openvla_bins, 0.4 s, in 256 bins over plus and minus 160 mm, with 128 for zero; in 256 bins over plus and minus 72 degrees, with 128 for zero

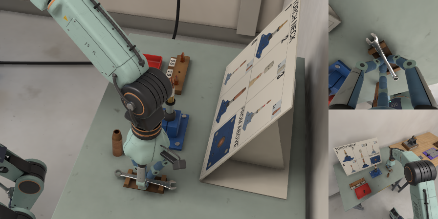R -38 144 1143, -2 70 72, -95 20 -23, 6, tips 0 -7 147, 16 10 148, -7 3 146. Camera 907, 4 -73 -68

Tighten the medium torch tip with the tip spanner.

128 121 121 128 128 128 20 128 140 120 112 118 115 143 121 116
